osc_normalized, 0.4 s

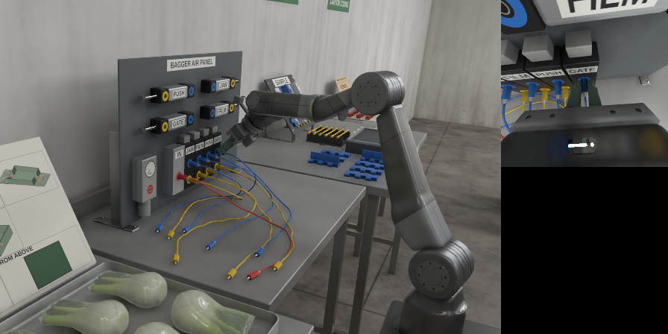R 757 -202 136, 71 0 -71, -1 -100 -1, 12. Base. Camera 52 1123 538, 40 -87 -29, -90 -43 6

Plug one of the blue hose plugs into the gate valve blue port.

[-0.004, 0.002, 0.003, -0.001, -0.007, 0.000, 0.56, -0.002, 0.000, 0.000]
